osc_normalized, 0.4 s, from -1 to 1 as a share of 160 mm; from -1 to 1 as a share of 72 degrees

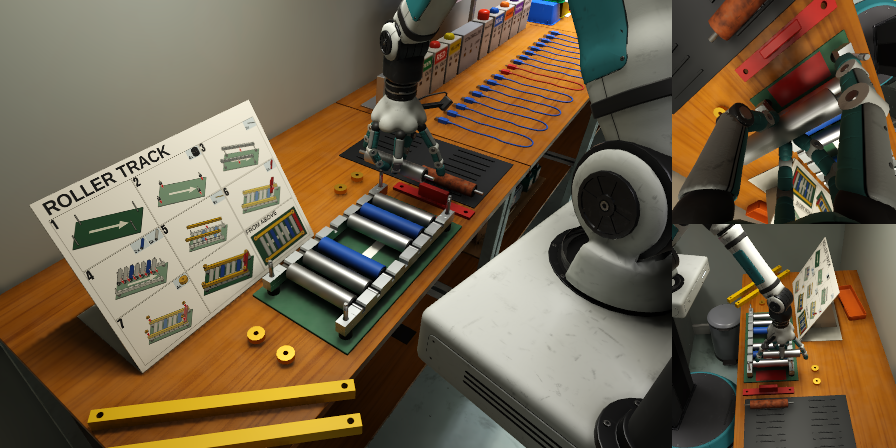R 545 -156 121, 1 0 -100, -21 98 0, 26, tips 0 -23 146, 89 -29 145, 10 18 145, -10 18 145, -89 -29 145. Base. Camera -41 501 662, 60 -50 -63, -65 -76 -1

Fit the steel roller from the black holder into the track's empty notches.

[-0.278, 0.496, -0.007, 0.000, 0.000, 0.000, 0.86, 0.000, 0.000, 0.000, 0.000, 0.000, 0.000, 0.006, -0.001, 0.000, -0.008, -0.001, 0.006, 0.000, 0.000, 0.000, 0.000, 0.000, 0.000]
